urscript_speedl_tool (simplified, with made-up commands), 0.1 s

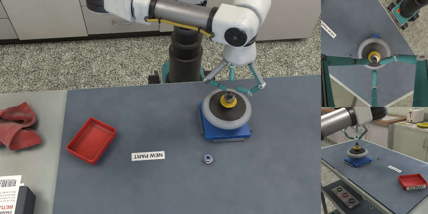R 189 765 608, 0 100 0, 92 0 39, 31, tips 0 -22 168, 19 11 167, -19 11 168. Camera 928, -1 81 59, 100 2 0

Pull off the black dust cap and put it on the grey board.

speedl(in_tool([-0.008, 0.002, 0.060, 0.00, 0.00, 0.00]), a=5)
rq_move(209)
set_thumb([0.000, 0.000, 0.000])
set_index([0.000, 0.000, 0.000])
set_middle([0.000, 0.000, 0.000])
